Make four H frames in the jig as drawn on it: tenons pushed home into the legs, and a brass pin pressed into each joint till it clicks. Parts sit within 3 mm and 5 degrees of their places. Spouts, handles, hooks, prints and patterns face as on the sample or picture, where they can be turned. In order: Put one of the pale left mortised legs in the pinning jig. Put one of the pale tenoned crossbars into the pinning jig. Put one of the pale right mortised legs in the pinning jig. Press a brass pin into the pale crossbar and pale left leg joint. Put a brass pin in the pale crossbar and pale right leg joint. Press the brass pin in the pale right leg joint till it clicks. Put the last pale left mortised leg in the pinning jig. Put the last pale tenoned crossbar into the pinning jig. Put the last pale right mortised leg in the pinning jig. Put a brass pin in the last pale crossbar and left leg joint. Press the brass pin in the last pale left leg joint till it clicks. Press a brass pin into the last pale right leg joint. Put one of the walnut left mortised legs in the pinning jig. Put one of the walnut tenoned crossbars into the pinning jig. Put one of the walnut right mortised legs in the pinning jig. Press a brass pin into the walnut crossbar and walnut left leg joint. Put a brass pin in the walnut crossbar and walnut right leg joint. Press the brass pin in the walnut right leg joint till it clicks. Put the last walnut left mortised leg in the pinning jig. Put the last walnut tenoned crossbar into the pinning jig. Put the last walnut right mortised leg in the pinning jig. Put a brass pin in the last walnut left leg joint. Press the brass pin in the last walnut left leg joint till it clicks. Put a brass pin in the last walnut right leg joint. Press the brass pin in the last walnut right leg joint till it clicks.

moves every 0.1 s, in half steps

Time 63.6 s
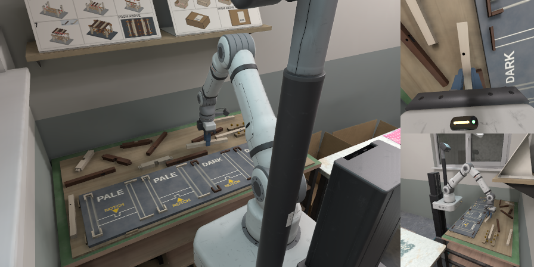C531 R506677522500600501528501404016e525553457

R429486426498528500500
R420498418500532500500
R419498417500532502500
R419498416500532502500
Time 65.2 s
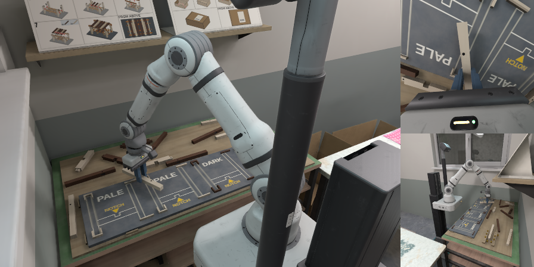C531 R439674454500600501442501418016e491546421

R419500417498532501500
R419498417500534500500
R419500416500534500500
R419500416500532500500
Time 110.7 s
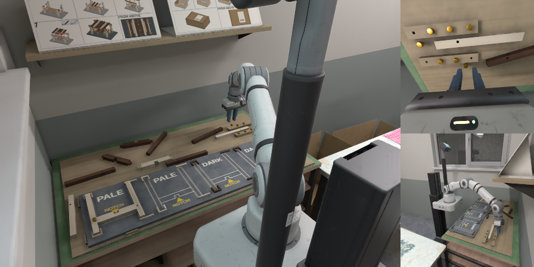C531 R539675574494599511411500454023e545586481

R501506502
R500502500
R500502500502500500500
hold
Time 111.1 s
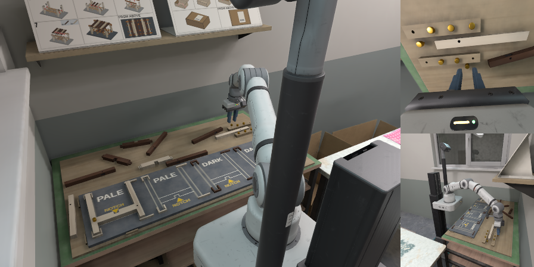C531 R540676575494599511411500454023e545587481

hold
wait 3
R498498500
hold
hold
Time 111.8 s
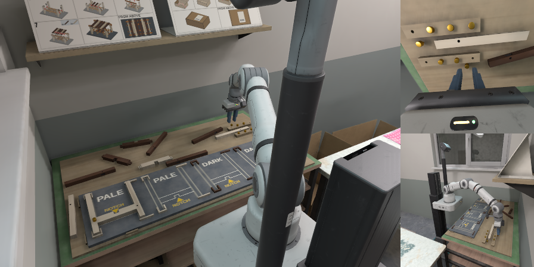C531 R539676575494599512411500454023e545587481

hold
R500508500
R498518500
R499524498
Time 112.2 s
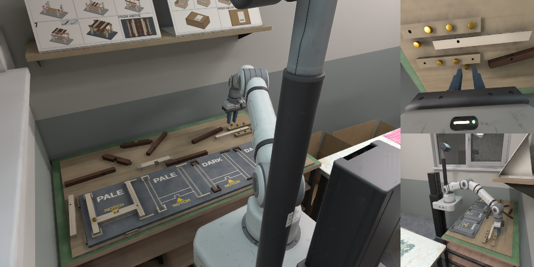C531 R539678575494599512411500454023e545588481

R500522498500500498476
R500514500
R500508500500500500500
R500502500
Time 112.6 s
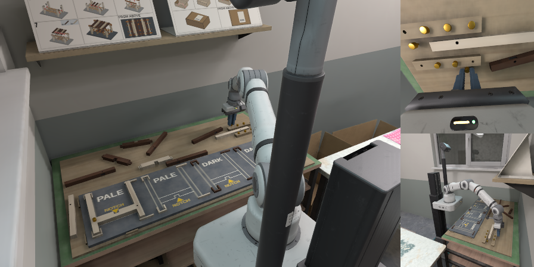C531 R539680575495599512411501454010e545589481

hold
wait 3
R500480500
R499460496
R488440481
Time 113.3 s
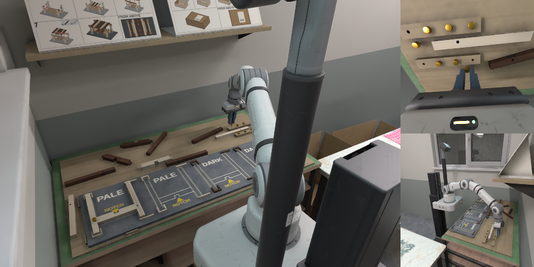C531 R539677575494599512411501454010e545587481

R476438462
R459454439
R447478418
R438496405
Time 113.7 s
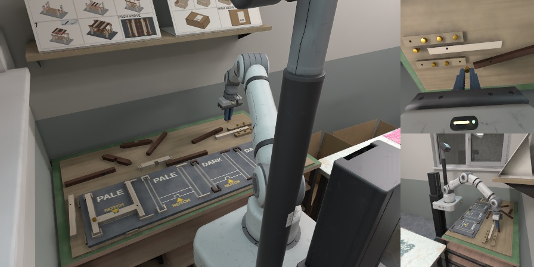C531 R532668563494599512411501454010e541571473

R438498404
R438498405
R438498405
R438500405
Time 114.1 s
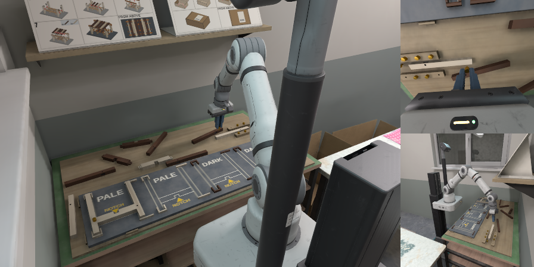C531 R520668546494599512411501454010e535557462

R438500405
R438500405
R438500404
R438500404
